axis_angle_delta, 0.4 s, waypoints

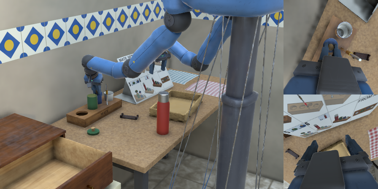R 603 -260 179, 17 -1 -99, -5 -100 0, 94. L 695 155 124, 20 -38 -90, -88 -47 0, 18. Base. Camera -860 1402 866, 65 -67 -36, -72 -69 0

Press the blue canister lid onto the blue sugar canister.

right position: 0.0 -0.1 0.0; rotation: -0.19 0.78 -0.59 0.4
left position: 0.1 -0.4 -0.8; rotation: 0.89 0.46 -0.01 10.3; gripper: 0.0
base: 0.0 0.0 0.0
